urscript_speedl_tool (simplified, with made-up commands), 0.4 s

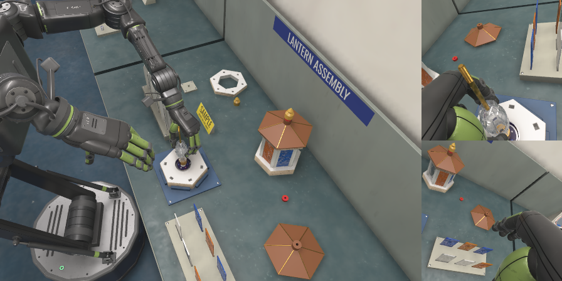R -184 530 362, 0 100 0, 100 0 10, 96, tips 15 -12 123, 21 106 124, 4 106 125, -13 107 122, -28 104 102. L -96 836 604, -19 94 -30, -85 0 52, 39, tips 15 -20 124, 23 -74 125, 6 -74 125, -10 -41 61, -21 -39 55. Base. Camera 1731, 0 80 61, 100 0 0

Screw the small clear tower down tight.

right: speedl(in_tool([0.001, 0.001, 0.000, 0.00, 0.00, 0.00]), a=5)
right: rq_move(0)
right: set_thumb([0.000, 0.000, 0.000])
right: set_index([0.000, 0.000, 0.000])
right: set_middle([0.000, 0.000, 0.000])
right: set_ring([0.000, 0.000, 0.000])
right: set_little([0.000, 0.000, 0.000])
left: speedl(in_tool([0.002, 0.003, 0.001, 0.41, 0.00, -1.07]), a=5)
left: rq_move(148)
left: set_thumb([0.000, 0.000, 0.000])
left: set_index([0.000, 0.000, 0.000])
left: set_middle([0.003, -0.002, 0.003])
left: set_ring([0.000, 0.000, 0.004])
left: set_little([-0.001, 0.001, 0.005])
set_base([0.000, 0.000, 0.000])
